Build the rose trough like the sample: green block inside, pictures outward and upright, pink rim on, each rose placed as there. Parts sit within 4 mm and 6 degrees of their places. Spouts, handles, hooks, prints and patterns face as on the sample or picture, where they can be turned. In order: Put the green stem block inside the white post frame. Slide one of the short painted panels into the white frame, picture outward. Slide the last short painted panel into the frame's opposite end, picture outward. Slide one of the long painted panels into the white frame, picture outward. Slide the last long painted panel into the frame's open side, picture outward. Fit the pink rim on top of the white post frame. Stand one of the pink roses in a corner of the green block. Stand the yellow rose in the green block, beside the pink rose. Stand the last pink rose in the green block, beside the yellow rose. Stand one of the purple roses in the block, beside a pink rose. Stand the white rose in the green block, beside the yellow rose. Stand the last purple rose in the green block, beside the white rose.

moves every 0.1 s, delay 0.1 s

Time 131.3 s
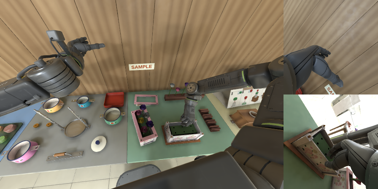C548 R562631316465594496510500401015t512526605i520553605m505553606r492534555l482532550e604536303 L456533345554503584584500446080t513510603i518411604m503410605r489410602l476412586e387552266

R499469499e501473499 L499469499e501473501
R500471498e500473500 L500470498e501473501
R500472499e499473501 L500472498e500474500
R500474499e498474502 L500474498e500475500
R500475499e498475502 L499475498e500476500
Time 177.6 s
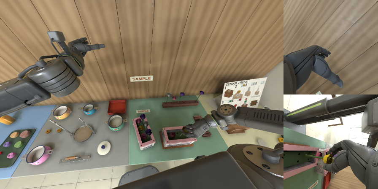C548 R563629303454580539436502423030t513517605i520560606m505560606r492534554l482533549e628544259 L455533345554503584584499446080t513510603i518411604m503410605r489410602l476412586e387552266

R501519499499500499500
R500520500499500499500
R500517499
R500512499
R500507499
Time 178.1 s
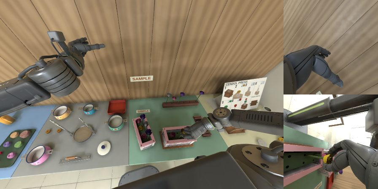C548 R563637303455581538436501423030t513517605i520560606m505560606r492534554l482533549e627548263 L455533345554504584584499446080t513510603i518411604m503410605r489410602l476412586e387552266

hold
hold
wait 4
R498506498501500499500
R498514497502500498500
R498519497
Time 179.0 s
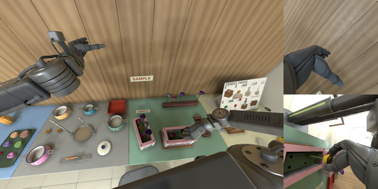C548 R563639303455581539436502423030t513517605i520560606m505560606r492534554l482533549e627549265 L455533345554503584584499446080t513510603i518411604m503410605r489410602l476412586e387552266

R498519498502500498500
R498516498
R498512498
R499506498
hold
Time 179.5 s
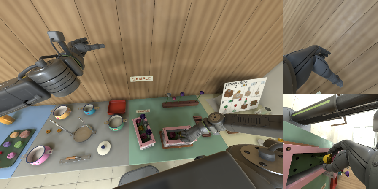C548 R562647303457581541437505423030t513517605i520560606m505560606r492534554l482533549e626553269 L455533345554503584584499446080t513510603i518411604m503410605r489410602l476412586e387552266

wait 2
Rt500501500
Rt501500500m500499500
Rt500499500i500501500m500501500
Rt500498500i500502500m500502500
Rt500497500i500503500m500503500
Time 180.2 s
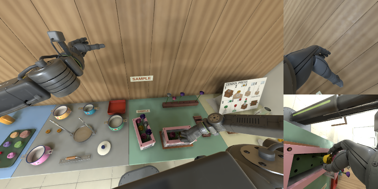C548 R562647303457581541437505423032t513516605i520560606m505561606r492534554l482533549e626553269 L455533345554503584584499446080t513510603i518411604m503410605r489410602l476412586e387552266

Rt500496500i500505500m500505500
Rt500494500i500507500m500507500r500500501l500500501
Rt500496500
hold
hold
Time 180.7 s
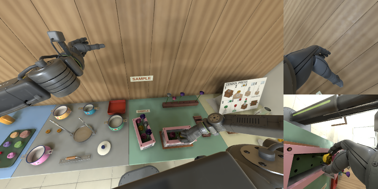C548 R562647303457581541437505423045t513510605i520568606m505568606r492534555l482533550e626553269 L455533345554503584584499446080t513510603i518411604m503410605r489410602l476412586e387552266

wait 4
R500500499
hold
hold
hold
R499489499
R499478500501501500500
R500464503500505499500
R500458507499511499500
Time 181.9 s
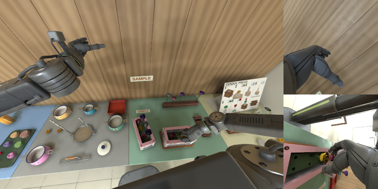C548 R562643303458581541436506424046t513510605i520569606m505569606r492534555l482533550e626551267 L455533345554503584584499446080t513510603i518411604m503410605r489410602l476412586e387552266

R500460512498516499500
R499468516498520499500
R500476519498522499500
R500481521498522499500
R501483522498522499500
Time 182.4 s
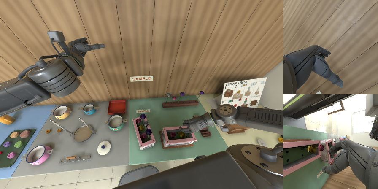C548 R563628310472583548418505444046t513510605i520569606m505569606r492534555l482533550e628543259 L455533345554503584584499446080t513510603i518411604m503410605r489410602l476412586e387552267

R501485523498522499500
R501487524497523499500
R501489525497523499500
R501490526497522499500
R501492526498522500500
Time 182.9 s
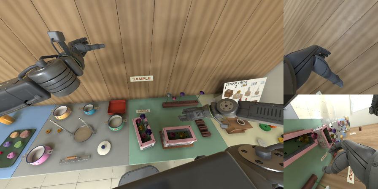C548 R564622322492586551403505475046t513510605i520569606m505569606r492534555l482533550e627540260 L455533345554503584584499446080t513510603i518411604m503410605r489410602l476412586e387552267

R501493527498522500500
R501494527498523500500
R501495527497523501500
R501496527497523501500
R501497527497523501500
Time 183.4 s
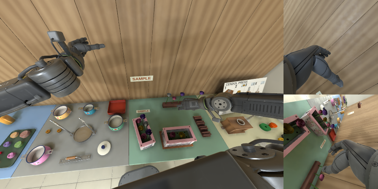C548 R566620334509588546401505509046t513510605i520569606m505569606r492534555l482533550e625538267 L456533345554503584584499446080t513510603i518411604m503410605r489410602l476412586e387552266

R502497528498523501500
R503498529498523501500
R503499529498523501500
R502501528498523502500
R502502528498523502500
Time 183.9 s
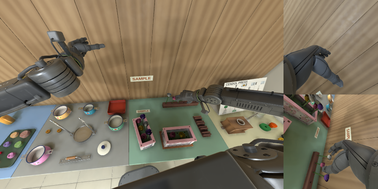C548 R567620347522590537409505542046t513510605i520569606m505569606r492534555l482533550e625547272 L456533345554503584584500446080t513510603i518411604m503410605r489410602l476412586e387552266

R502503528498523502500
R502504527498523502500
R502505527498523502500
R502506527498522502500
R502509526498522502500
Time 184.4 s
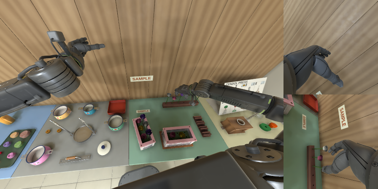C548 R568622360529592524430504571046t513510605i520569606m505569606r492534555l482533550e622560279 L456533345554503584584499446080t513510603i518411604m503410605r489410602l476412586e387552266

R502510526498522502500
R502511525499523502500
R501513524499523502500
R501515523499522503500
R501517521499522503500e478522520
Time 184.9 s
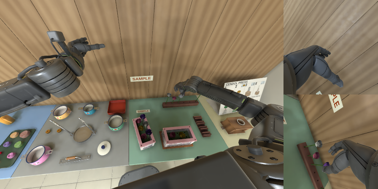C548 R569627372532594511458504591046t513510605i520569606m505569606r492534555l482533550e615573288 L456533345554503584584499446080t513510603i518411604m503410605r489410602l476412586e387552266

R501521520499521503500
R500524517500520502500
R499529513500516502500
R499531508500511501500
R499528503
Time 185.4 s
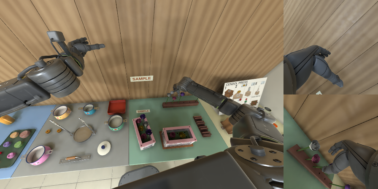C548 R570638380529596500487503599046t513510605i520569606m505569606r492534555l482533550e605583295 L456533345554503584584499446080t513510603i518411604m503410605r489410602l476412586e387552266

R499520500
R499511498
hold
hold
hold
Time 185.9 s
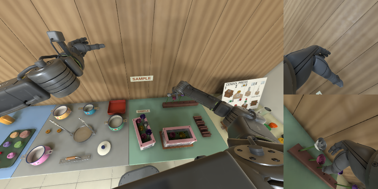C548 R570645380529596500490503599046t513510605i520569606m505569606r492534555l482533550e602587296 L456533345554503584584499446080t513510603i518411604m503410605r489410602l476412586e387552266

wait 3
R499505499500501500500
R499511499
R499516498
R499516498500500500500
R499514498
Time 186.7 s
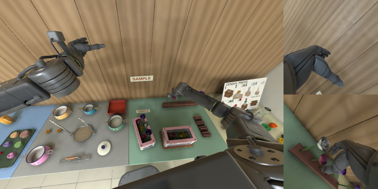C548 R569649380529596499491504599046t513510605i520569606m505569606r492534555l482533550e600590296 L456533345554503584584499446080t513510603i518411604m503410605r489410602l476412586e387552266

R499510498
R499505499
R500502499
hold
hold
